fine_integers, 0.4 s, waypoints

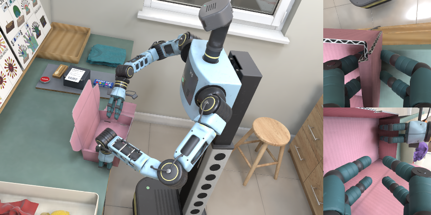R 416 -48 941, 22 74 -63, 21 60 77, 15, tips 19 -16 131, 19 16 131, -19 15 131, -19 -16 131. L 432 136 828, -8 -27 -96, 26 92 -28, 7, tips 19 10 126, 19 -13 128, -19 -13 128, -19 10 127. Base. Camera 505 1050 1960, -21 -74 -64, -98 12 18
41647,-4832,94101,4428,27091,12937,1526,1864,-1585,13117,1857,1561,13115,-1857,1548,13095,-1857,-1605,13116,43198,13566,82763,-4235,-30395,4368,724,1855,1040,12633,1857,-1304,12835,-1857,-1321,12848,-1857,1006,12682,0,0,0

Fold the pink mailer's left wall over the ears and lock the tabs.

47422,6767,93049,6827,25665,12159,1547,1863,-1531,13027,1857,1580,13169,-1857,1588,13129,-1857,-1631,13145,43293,13862,82822,-4094,-30213,5329,0,1855,509,12467,1857,361,11993,-1857,241,12040,-1857,-281,12068,-24,19,1
